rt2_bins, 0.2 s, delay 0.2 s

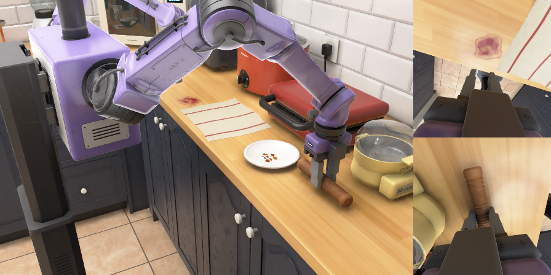R 479 -435 30, 0 1 -100, -99 12 0, 31. L 410 235 98, 0 0 -100, 7 -100 0, 30. Base. Camera -163 -1042 606, 42 78 -47, 87 -49 -3

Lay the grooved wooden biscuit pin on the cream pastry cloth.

0 121 168 133 128 128 128 197 128 128 128 128 128 128 174 128 128 128
